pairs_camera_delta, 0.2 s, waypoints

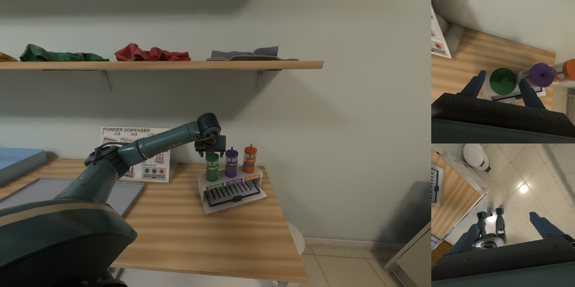R 422 17 92, 0 89 45, 83 25 -50, 110. L -17 46 614, 2 48 88, 100 1 -3, 72. Base. Head 34 27. Camera 554, 0 -89 -45

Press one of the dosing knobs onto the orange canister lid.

R: position x=+0 y=+0 z=+0 | L: position x=-10 y=-17 z=-19 rotation rx=+0.0 ry=-1.3 rz=-0.7 | base forward=+0 left=+0 turn_left=+0.0
